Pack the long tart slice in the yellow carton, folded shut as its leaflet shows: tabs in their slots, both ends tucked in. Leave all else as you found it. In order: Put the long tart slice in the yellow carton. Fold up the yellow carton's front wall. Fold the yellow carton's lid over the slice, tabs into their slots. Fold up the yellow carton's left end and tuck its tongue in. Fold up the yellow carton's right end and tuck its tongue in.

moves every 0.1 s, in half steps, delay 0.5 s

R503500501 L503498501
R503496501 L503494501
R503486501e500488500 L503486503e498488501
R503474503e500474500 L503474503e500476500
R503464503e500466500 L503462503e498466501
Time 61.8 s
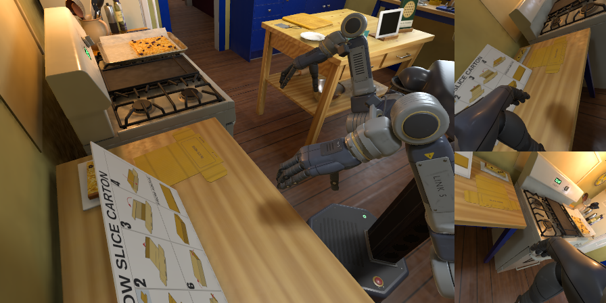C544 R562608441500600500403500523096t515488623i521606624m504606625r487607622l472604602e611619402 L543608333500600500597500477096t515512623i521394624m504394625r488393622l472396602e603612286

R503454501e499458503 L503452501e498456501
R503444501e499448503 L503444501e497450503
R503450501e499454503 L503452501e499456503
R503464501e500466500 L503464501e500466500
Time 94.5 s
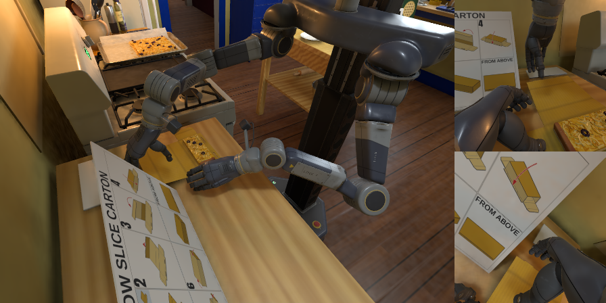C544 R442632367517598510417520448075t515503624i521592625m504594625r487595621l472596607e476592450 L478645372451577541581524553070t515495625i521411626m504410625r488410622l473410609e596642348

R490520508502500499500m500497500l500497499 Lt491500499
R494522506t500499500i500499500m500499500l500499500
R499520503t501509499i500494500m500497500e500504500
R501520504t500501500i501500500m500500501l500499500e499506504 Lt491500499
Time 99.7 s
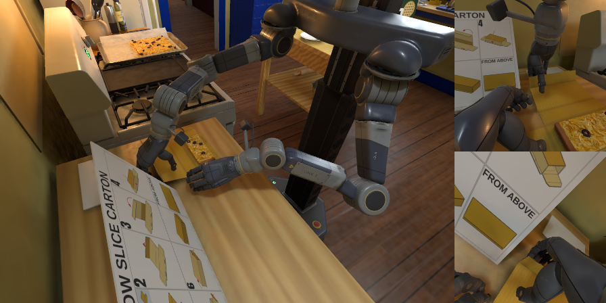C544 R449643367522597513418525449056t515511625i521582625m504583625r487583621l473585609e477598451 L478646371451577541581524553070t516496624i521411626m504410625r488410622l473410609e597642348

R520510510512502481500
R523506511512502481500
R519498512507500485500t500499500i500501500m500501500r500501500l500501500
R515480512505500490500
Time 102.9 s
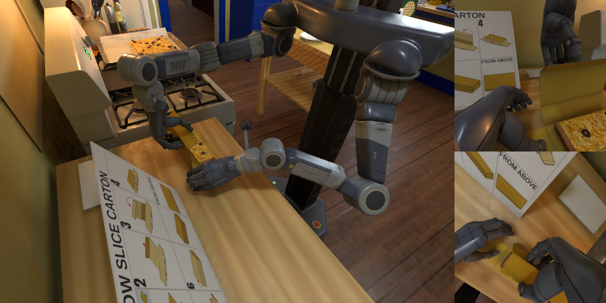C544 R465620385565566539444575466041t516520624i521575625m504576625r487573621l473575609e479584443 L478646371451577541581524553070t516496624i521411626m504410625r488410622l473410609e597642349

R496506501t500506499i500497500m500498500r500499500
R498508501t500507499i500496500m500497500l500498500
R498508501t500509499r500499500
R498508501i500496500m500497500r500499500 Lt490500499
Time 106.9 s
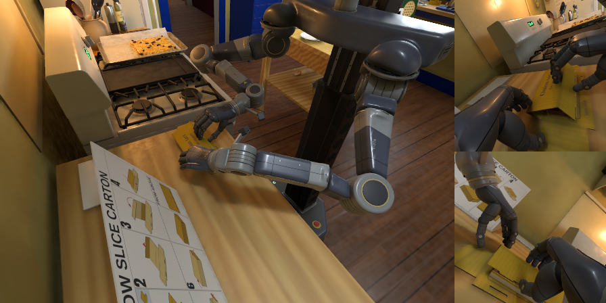C544 R479641409448580469432440459033t515524624i521571625m504571625r488571621l473573609e474607496 L476646381489592537590525463059t518486625i521412626m504412625r488411622l472408608e578617331

Rt499499501m500498500 L500482500497488497500e498478488
L499482504494478496500t498505499i500499500m500499500l500501501e499472485
Ri500499499 L500490506492472494500e497468486
L500496506492470494500l500501500e494470489
L501498508492468494500
Rt499499500i499499500 L501500508492468494500
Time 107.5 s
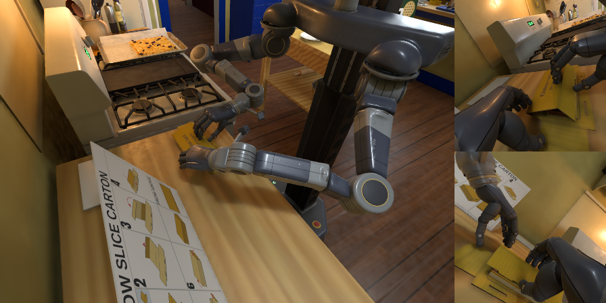C544 R479641409448580469431440459032t515524625i521571626m504571625r488571621l473573609e474607496 L476645381489593535591524465066t516493625i521412626m504411625r488411622l472408608e578615330

L498500507491468492500
Rt499498499m500499499 L498502507490468491500e468486507
L498504507491470492500l499496499
Ri500498499 L499514504492478490500
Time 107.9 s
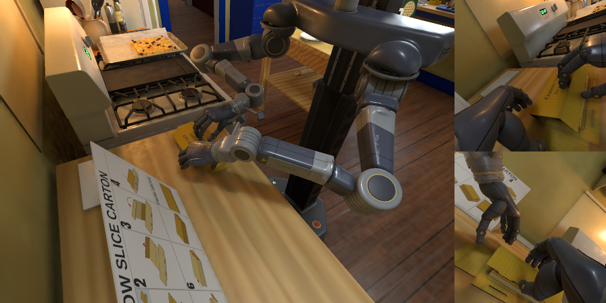C544 R479641409448580469431440459032t515523625i522570625m504570626r488571621l473573609e474607496 L476643381487595527597518484070t515496624i521411626m504411625r488411622l473411609e577609328

Rt500499500 L499520503494488489500
L500522500496494493500
Rt500502500i500497500r500494500l500494500 L503520501
Rt501506499i500496500 L503514501
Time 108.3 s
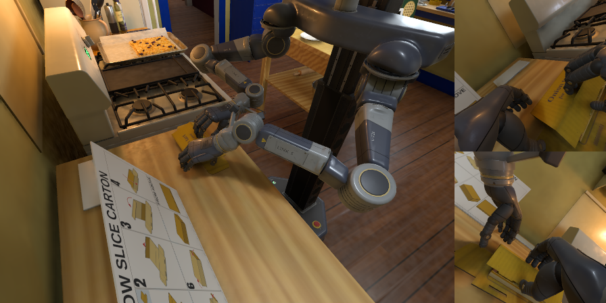C544 R479641409448580469431440459032t515523624i521570626m504570625r488571621l473573609e474607496 L475644382487598517599512507070t515496624i521411626m504411625r488411622l473412610e571606329

hold
Rt501506499m500498500r500499500l500498500
Ri500496499 Lt501501501
Rr500498499 L503512501501502502500
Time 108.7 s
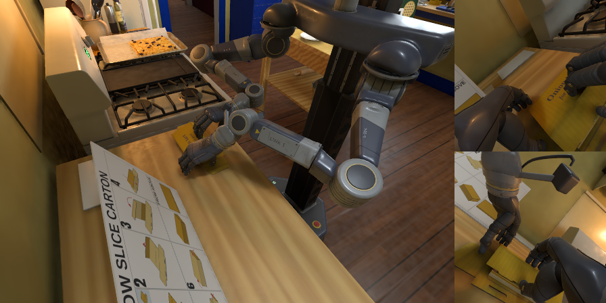C544 R479641409448580469431440459033t515523624i521570625m504570625r488571621l473573609e474607496 L475647383491599513598507516070t515496624i521411626m504411625r488411622l472409609e567607331

R498500501t500505499 L502514506499514498500
R494498502t500504500i500497500r500499500 L499516509497526497500e497488497
R494496502t500502500i500498500m500499500 L499514511497530499500
R496494501 L501514510499528503500
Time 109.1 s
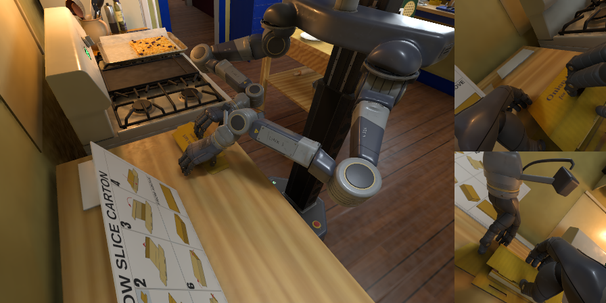C544 R479641409448580469432440459031t515524624i521570626m504570625r488568622l473567609e474607496 L475648383492599512599506516070t515496624i521411626m504411625r488411622l472409608e567606331

R499492503t499501500i500499500 L503512509500524506500
R501492502 L506510506503520509500t499499500
R503492503 L506508506506520513500
R504492507t499502500i500498500m500499500l500498500 L506508506507522514500t498498500i501501500
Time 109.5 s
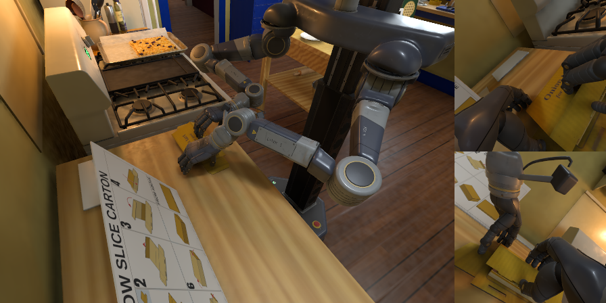C544 R478641409448580469431440459031t516524624i521569626m504570625r488567622l473567609e474606497 L475648384496599512600503503071t516496625i521411626m504411625r488411622l472409608e566603331

R503494509i500499500 L509508508507522514500t497498500
R504496511 L509508508507522514500i502502500
Rr500499500 L505510509506516511500t495498500i503503500
Ri500502500m500501500r500504500l500508500 Lt494498500
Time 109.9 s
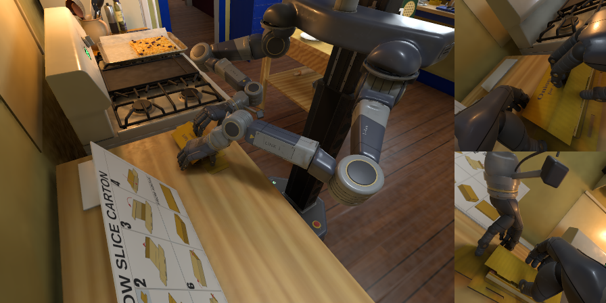C544 R478639410448580469431440459031t516523625i521569626m504569625r488567622l473567609e474606497 L475647386495599514599507486072t517497625i520409625m504411625r488411622l472409608e568604330

Lt493498500i503503500
hold
Rt500501500m500501500 Lt492497500
Rt499500500 Lt492497500
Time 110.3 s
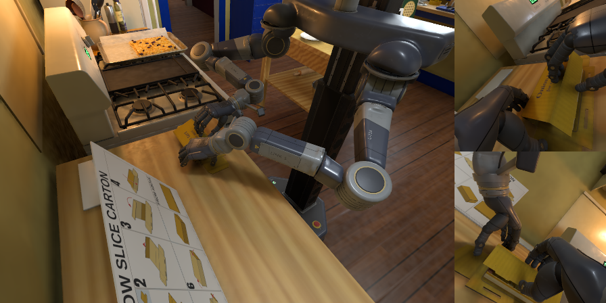C544 R479638412448580469431440459031t515523625i521568626m504569625r488567622l473565609e474605499 L475646387490598520595515473071t518496624i519409625m504411625r488411622l472409608e572608329

Lt491497500
Rt499500499 Lt491496500i502503501
hold
Lt491496500
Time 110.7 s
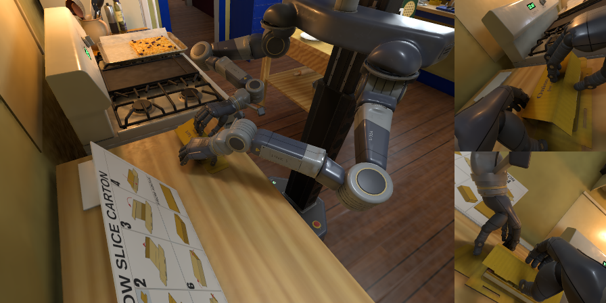C544 R479638412448580469431440459031t515523625i521570626m504570625r488571622l473573609e474605499 L475646387490597521595516473071t518497624i521411625m504411625r488411622l472409608e572608329

Rt499501500 L503514501
R504500505t499502500 L505514502502510506500e511512501
R506502511500502500500 L506512506507520508500e515518501
R506506513 L506512506510524509500t496497500e516528505
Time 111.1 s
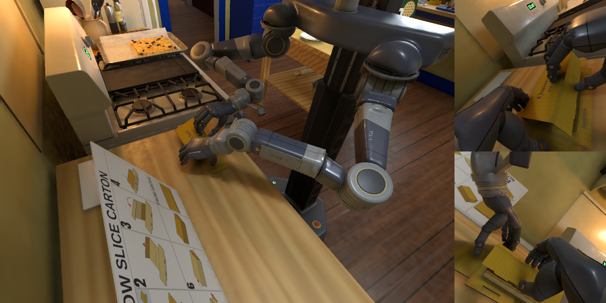C544 R479638412448580469431440459033t515522625i521570626m504570625r488571622l473573609e474605499 L475646387490597521595516473071t516496625i521411625m504411625r488411622l472409608e572608329

R505508513500502500500t499502500 L504512507510526509500e513532508
R503508516 L505512509511526507500
R501508516 L505514509510524505500t497498499i502501500
R501510515t499503500 L503514509508520504500
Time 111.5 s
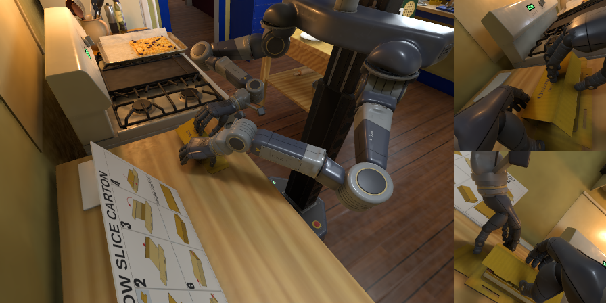C544 R479638412448580469431440459033t515522624i521570626m504570625r488571622l473573609e474606499 L476646387489597522593517469070t512495625i521411626m504411625r488411622l472409608e573608329

R500508513 L503514509507518502500
R501506508 L503514509504514501500t497499500i501500500
Lt498499500
Rt499503499 Li501500500
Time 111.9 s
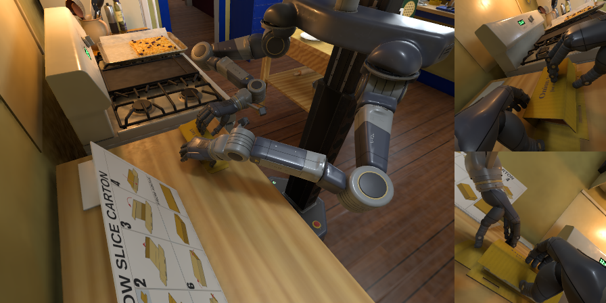C544 R481640415448580470431440460033t515522624i521570626m504570625r488571622l473573609e475606501 L476645388491595531587523455068t513495625i521412626m504411625r488411622l472409608e574612330

Lt498500501i501499500
hold
R501500504 L505514509501506504500
R506498504 L506514511499512504500
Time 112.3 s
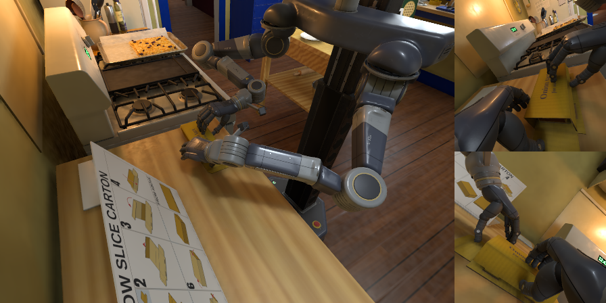C544 R481641417448580470431440460032t515523625i521570626m504570625r488571622l473573609e475606502 L477646389495594534582523448068t514495624i521412626m504411625r488411622l472409608e572613331

R506496504 L504514511499512504500t498501500i502499500
L503514509
Rt500501500 Lt498502500
hold
hold
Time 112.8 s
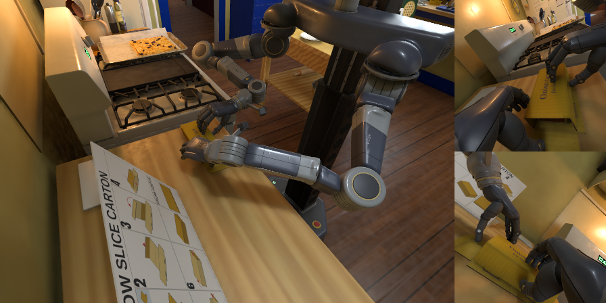C544 R481641418448580470431440460032t515524624i521570626m504571625r488571622l473573609e475606502 L477645389495594533581523446068t514494625i521411625m504411625r488411622l472409608e571613332

R503502501 L505514509503506503500
R505502502 L506514511501512504500t498502500
L505514509499512504500
hold
Lt497503499
Lt496503499
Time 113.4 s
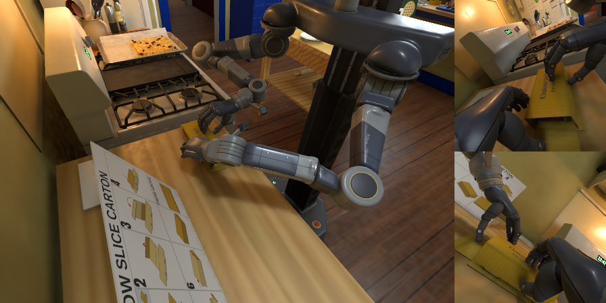C544 R482641418448580470431440460032t515523624i521570626m504570625r488571622l473573609e475606502 L477645389496595532579523443069t515495625i521411625m504411625r488411622l472409608e571613332

hold
R501500502 L507514508t496503500
R503500501 L507514508501506504500t496504500
R503502501 Lt496504500i503500500
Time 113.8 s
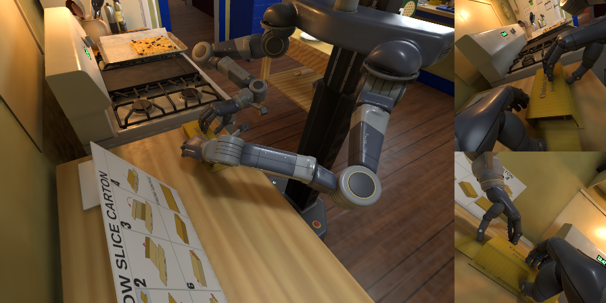C544 R482641418448580470431440460032t515523624i521570626m504570625r488571622l473573609e475607502 L477646390496595532576523439069t516495624i521410625m504411625r488411622l472409608e570613332

hold
R498502501 Lt495504500
R498504501t500503500e497494497
R497504499 Lt495505500
R496506499
R496508499t500503499 Lt495505499
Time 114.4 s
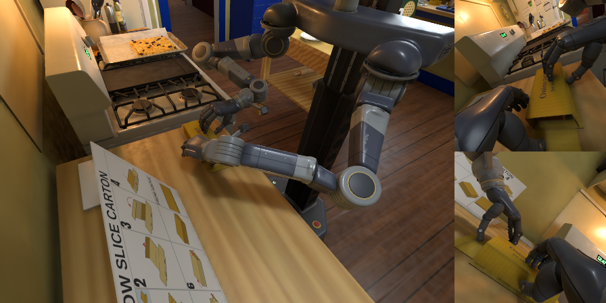C544 R483641419448580470431440460033t515523624i521570626m504570625r488571622l473573609e475607502 L477646390496595531575524438069t516495624i521411625m504411625r488411622l472409608e570613333

R497510499
R498514501 Lt495506499
R498516501
Rt500503500i499499499 Lt494506499
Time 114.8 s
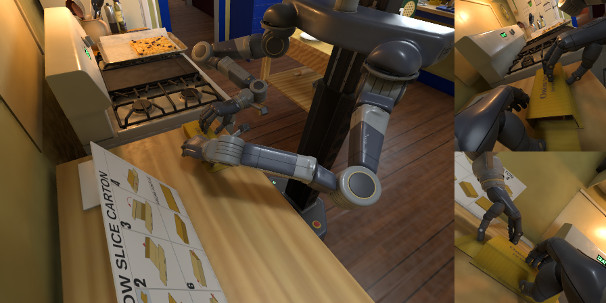C544 R482641418448580470431440460033t515523625i521570626m504571625r488571622l473573609e475606502 L477645390496595531575524438069t516495625i521411625m504411625r488411622l472409608e570613333

Rm500496500
R497510499 Li503501500
R498500501t501501500m500495500
R498494501i500498500 L504514505503500501500t494507499
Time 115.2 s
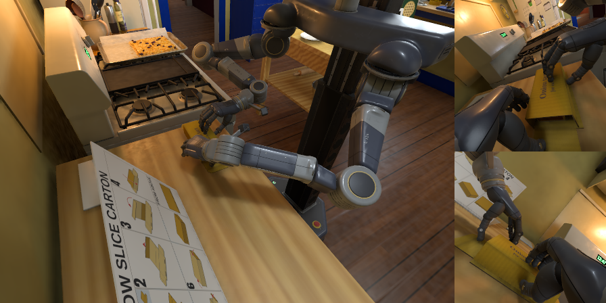C544 R483642419447579469431439460033t515524624i521571626m504573625r488571622l473573609e475607502 L477646390496595531575524439069t516495624i521410625m504411625r488411622l472409608e570613333

R500492500m500495500 L503514503504494501500e510506499
R503492501i501500500 L503514501506494500500
L504514501504498501500
Li501499501
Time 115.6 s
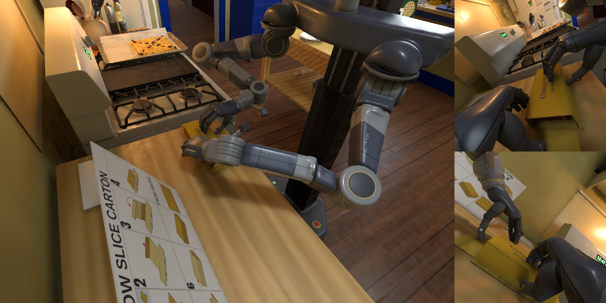C544 R483642419447580470431439460033t515524624i520571625m504572625r488571622l473573609e475607501 L477646390496595531575524439069t515495624i521411625m504411625r488411622l472409608e570613333

hold
Rt500503500m501500500
Lt497506500
Rm500501499
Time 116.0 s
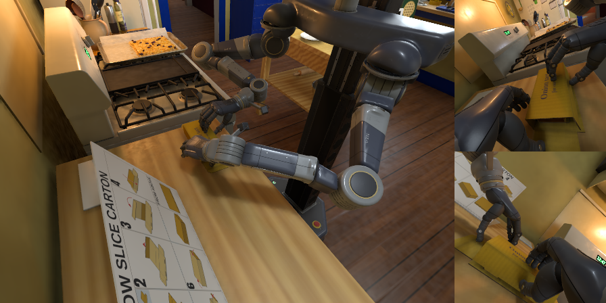C544 R483640419448580470431440460031t515523624i521570625m504568626r488571622l473573609e475606502 L477645390496594533579523443070t514496624i522412625m504411625r488411622l472409608e571612332

R501500497t499502500 Li500500499
Rm499501500
R502500499 Lt498506499
Rm500501501
Rm500501500
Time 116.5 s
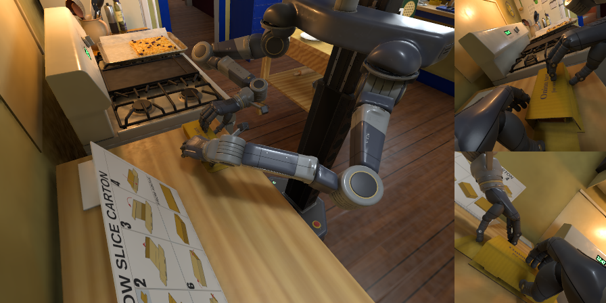C544 R483640419448580470431440460031t516524624i521570625m505569625r488571622l473573609e475606502 L477645390496594533579524443070t514496624i522411626m504411625r488411622l472409608e571612332

hold
Rt500501500 L505514502501502504500
L505514502501504504500t499505500i500500501
L505514502
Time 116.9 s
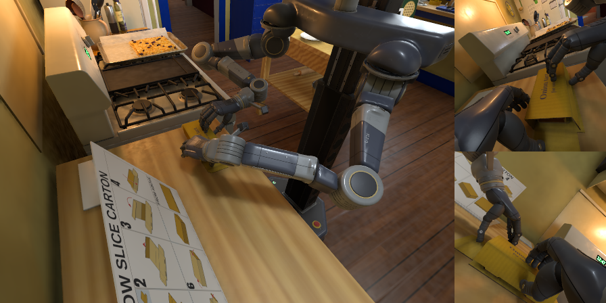C544 R483640419448580470431440460031t515524625i521570625m504570625r488571622l473573609e475607501 L477645390496594533578523443070t514496624i521410625m504411625r488411622l472409608e571612332

Rt501500499
L502500499500500500500i501501500
hold
Li501502500
Lt500499500
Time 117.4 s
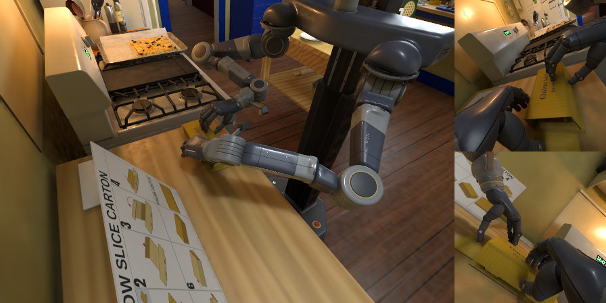C544 R483640419448580470431440460031t515524625i521570625m504571625r488571622l473573609e475607501 L477645390496595532578523442071t514496624i521410625m504411625r488411622l472409608e570612332

Lt501498500
Li500501499
Rt500501501 L504504505501504504500t501497500
R498500501 L509512508501512508500
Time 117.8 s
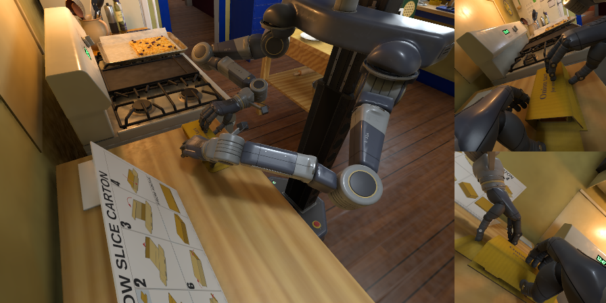C544 R483641418448580470431440460032t515524624i521570625m504571625r488571622l473573609e475607501 L477645390497595532578522442074t514499624i521411626m504411625r488411622l472409608e570612332

L510516509501514508500t502496500
L507518508t501495500i502501500
hold
Lt501495501i502502501
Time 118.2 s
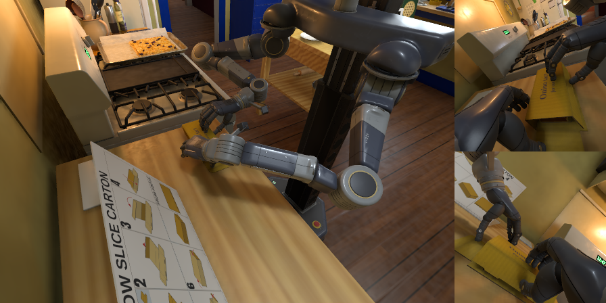C544 R483640419448580470431440460032t515523624i521570625m504571625r488571622l473573609e475607501 L477645390496595532578523441073t514499624i521411625m504411625r488411622l472409608e570612332

R498500501t501504499 Li502503501
L505516509505504502500t501495501i502503501
hold
Rt500504499 Lt501494501i503504501
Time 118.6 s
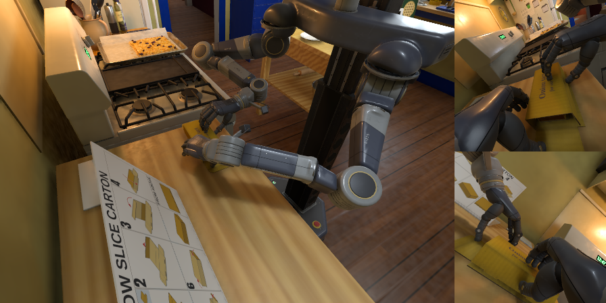C544 R483640419448580470431440460034t515521625i521570625m504571625r488571622l473573609e475606502 L478645390495595531574524437073t515498624i520410625m504411625r488411622l472409608e570613332

hold
hold
Li502505500
Lt500493501
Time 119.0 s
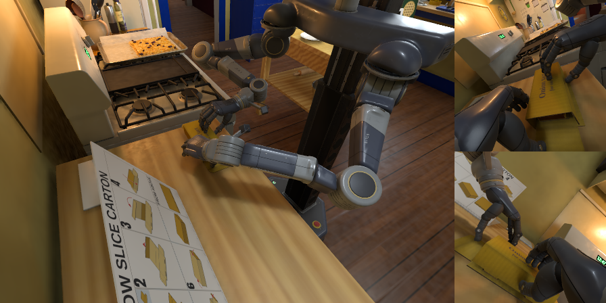C544 R483641419448580470431440460033t515522625i521570625m504571625r488571622l473573609e475606502 L478645390496595531573524437073t515497624i520409625m504411625r488411622l472409608e570613332

L506518511503504503500
Rt500504500 L506518513501508504500
R500502500 L506518513501510504500t500492500
R498506501
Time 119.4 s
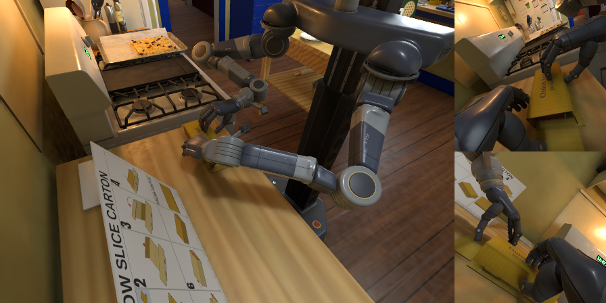C544 R483641419448580470431440460032t515523624i521570625m504571625r488571622l473573609e475606502 L477645390496595531573524437072t515497624i521409626m504411625r488411622l472409608e570613332

Li501505500
R500502500
Lt499492501
hold
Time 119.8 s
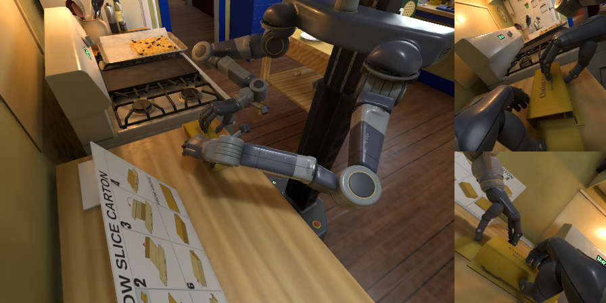C544 R483641419448580470431440460033t515523624i521570625m504571625r488571622l473573609e475606502 L478645390496595530572524435071t515497625i521410625m504411625r488411622l472409608e569613333

Rt500504499 Li502506501
L505516509503502503500
R501498502 L503516508505500502500
L503518508505500502500
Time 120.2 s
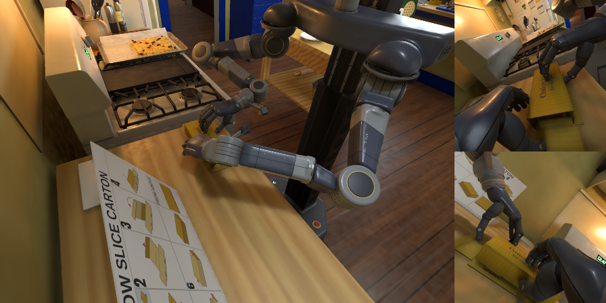C544 R483641418448580470431440460032t515523625i521570625m504571625r488571622l473573609e475607502 L478645390496595530571524434071t515497624i521410625m504411625r488411622l472409608e569613333

R501500502t500504499 Lt499491500
hold
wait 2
R503500501t500502500 L503516508503500501500
R505500502
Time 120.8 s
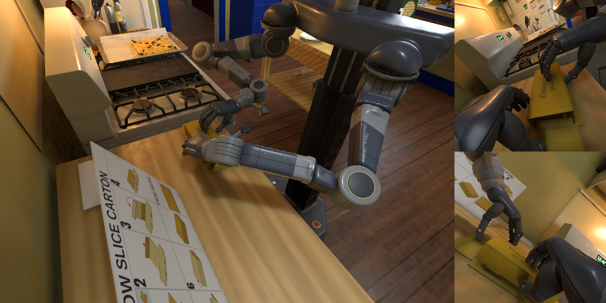C544 R483641419448580470431440460031t515524624i521570625m504571625r488571622l473573609e475607502 L478645390496595531572524435071t515497625i521411626m504411625r488411622l472409608e570613333

L503516508505500502500
L504516507
Rt500502500 Li500504500
Lt499497501
Lt499500501
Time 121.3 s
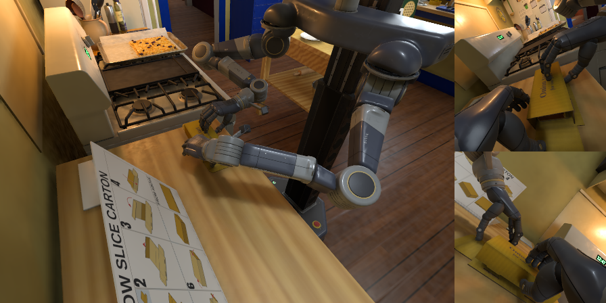C544 R483641419448580470431440460031t515524624i521570625m504571625r488571622l473573609e475607502 L478646390496595530573524436069t515495624i522411626m504411625r488411622l472409608e570613333

R501502502t500501500 Lt499502501
R501504502 Lt499505500i501503500
R500504500 Lt499507500
R500504500 Lt499508500i501502500
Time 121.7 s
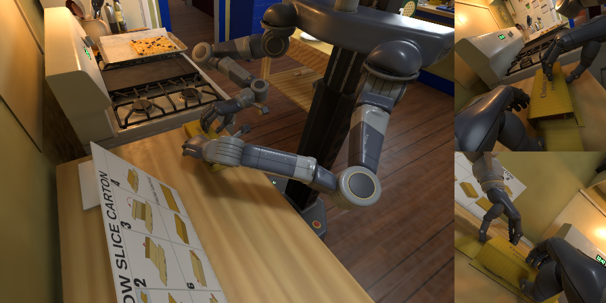C544 R483641419448580470431440460031t515524624i521570625m504571625r488571622l473573609e475607502 L478646390495595532573525437063t515489624i521412626m504411625r488411622l472409608e570614333

R500506500m500499500 Lt499509500
R500508500 Lt499511499i501501500
R500512500 Lt499512499
R498514501 Lt499513499
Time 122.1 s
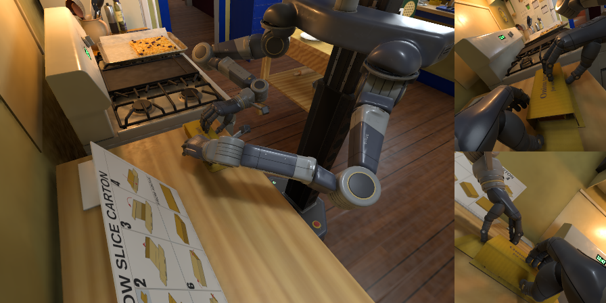C544 R484642419448580470431440460032t515523625i521570625m504571625r488571622l473573609e475607502 L477646391495595532573525437061t515488625i521412625m504411625r488411622l472409608e570614333

R497516499 Lt500515499i501500500
R497518499m501497501 Lt500516499
Lt500517499i501499501
R497514499t499500499m501496501 Lt500518499
